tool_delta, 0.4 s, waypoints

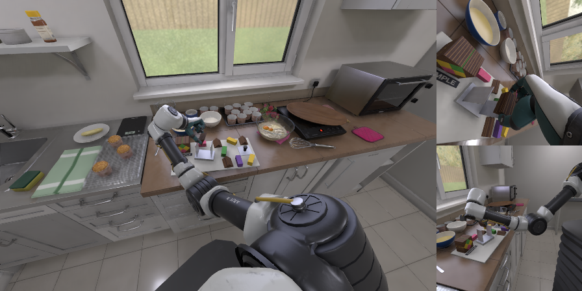R -82 467 551, 53 84 -7, 12 0 99, 33, tips 16 13 124, 15 80 125, 6 44 69, -10 41 61, -21 40 55. Base. Head -40 43. Camera 1527, 0 69 72, 100 0 0

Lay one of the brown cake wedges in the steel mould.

R520500532500500500485t500504500i500497501m500500501r500500500l500500500 B500500500
